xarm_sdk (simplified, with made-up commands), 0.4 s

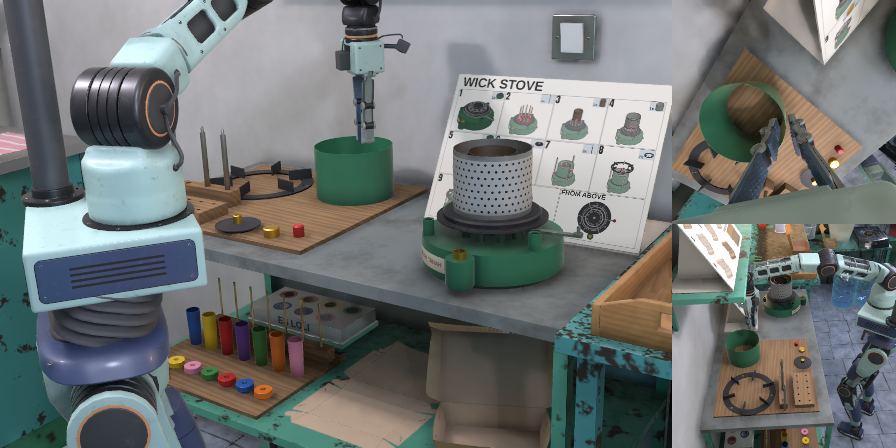R 521 476 1023, 0 0 -100, 1 -100 0, 18. Base. Camera -43 -1182 1408, 27 91 -31, 95 -30 -5
arm.set_servo_cartesian([521.3, 475.6, 1022.5, 180.0, 0.2, 0.4])
arm.set_gripper_position(111)
base.move(0.0, 0.0, 0.0)

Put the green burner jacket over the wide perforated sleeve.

arm.set_servo_cartesian([521.8, 474.6, 998.8, 180.0, 0.2, 0.4])
base.move(-0.1, 0.1, 0.0)
